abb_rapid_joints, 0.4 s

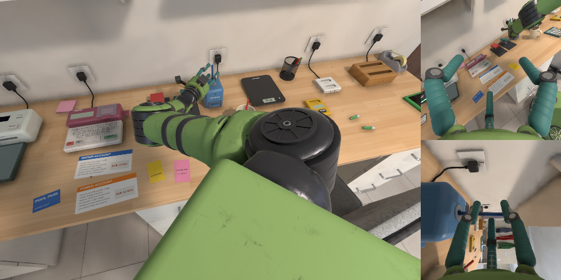R joints 67 -1 120 63 123 -39 -139, 462 -661 920, 8 -100 0, 50 4 86, 43. L joints 20 36 0 126 -84 71 -20, 438 98 1129, 31 -92 -25, -93 -35 14, 102. Torso joints 757. Camera 89 -62 1416, 31 -49 -81, -85 -53 0
T_ROB_R: MoveAbsJ [67.5,-1.2,119.6,62.9,123.2,-38.7,-139.5], vmax, fine, tool0;
T_ROB_R: g_MoveTo 43.0;
T_ROB_L: MoveAbsJ [19.8,35.9,0.4,126.4,-84.2,71.3,-20.4], vmax, fine, tool0;
T_ROB_L: g_MoveTo 102.0;
Set_torso [757.2];

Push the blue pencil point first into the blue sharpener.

T_ROB_R: MoveAbsJ [68.6,-3.8,119.5,66.6,123.0,-37.8,-138.2], vmax, fine, tool0;
T_ROB_R: g_MoveTo 49.1;
T_ROB_L: MoveAbsJ [19.8,35.9,0.4,126.3,-84.2,71.3,-20.5], vmax, fine, tool0;
